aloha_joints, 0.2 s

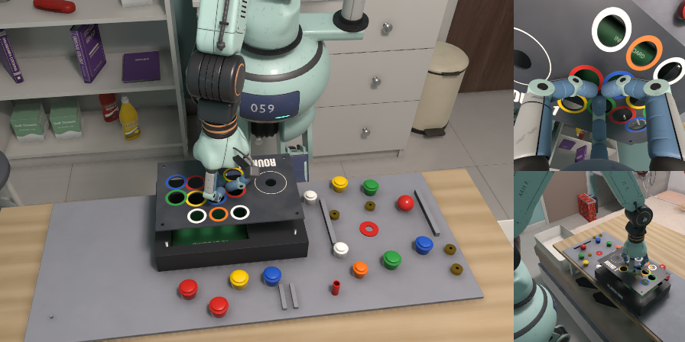R joints 15 25 117 4 30 67, 405 -111 893, 1 0 -100, 8 -100 0, 6, tips 0 -11 132, 10 5 132, -10 5 132. Torso joints 283. Base. Camera 1059 -87 1583, -71 4 -70, 5 100 1
[0.259, 0.445, 2.042, 0.076, 0.525, 1.168, 0.04, 0.000, -0.011, 0.132, 0.010, 0.005, 0.132, -0.010, 0.005, 0.132, 0.283, 0.000, 0.000, 0.000]

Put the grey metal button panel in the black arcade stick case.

[0.258, 0.471, 2.045, 0.080, 0.496, 1.156, 0.00, 0.000, -0.011, 0.130, 0.007, 0.005, 0.130, -0.007, 0.005, 0.130, 0.283, 0.000, 0.000, 0.000]
